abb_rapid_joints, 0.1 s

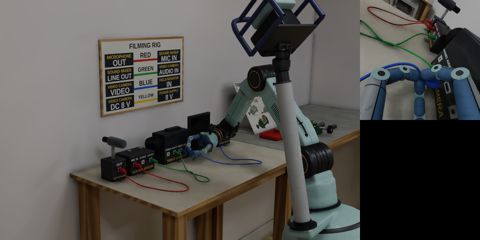R joints 18 26 106 74 84 -53, 472 89 45, 13 94 -31, 99 -14 -2, 3, tips 0 -8 133, 9 5 133, -9 4 133. Torso joints 115. Base. Camera -743 1527 603, 65 -73 -21, -75 -66 0
MoveAbsJ [17.9,25.5,105.6,73.8,84.2,-52.7], vmax, fine, tool0;
g_MoveTo 3.3;
Set_thumb [0.0,-8.3,132.7];
Set_index [9.3,4.7,133.2];
Set_middle [-9.3,4.3,132.8];
Set_torso [115.3];
Set_base [0.0,0.0,0.0];

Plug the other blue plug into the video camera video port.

MoveAbsJ [17.7,25.8,105.2,73.9,84.1,-52.6], vmax, fine, tool0;
g_MoveTo 0.7;
Set_thumb [0.0,-7.8,132.3];
Set_index [7.2,4.4,132.1];
Set_middle [-7.3,3.9,131.5];
Set_base [0.1,0.0,0.0];
